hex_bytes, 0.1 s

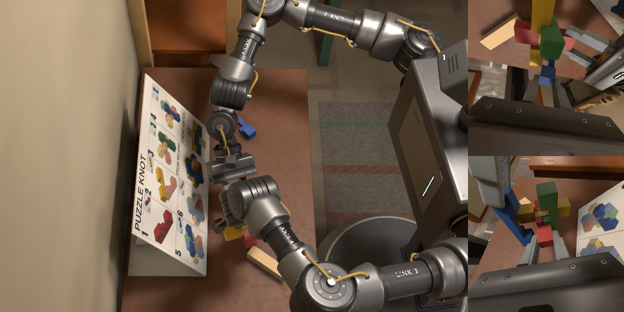R 26 1525 729, 19 67 -72, -94 -9 -33, 27. L 88 1456 692, 30 87 39, -29 -31 91, 27. Base. Camera 2440, 1 87 50, 100 -1 0

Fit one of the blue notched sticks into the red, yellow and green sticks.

800800800800800800FFF8117EA811800800800FF3800800800
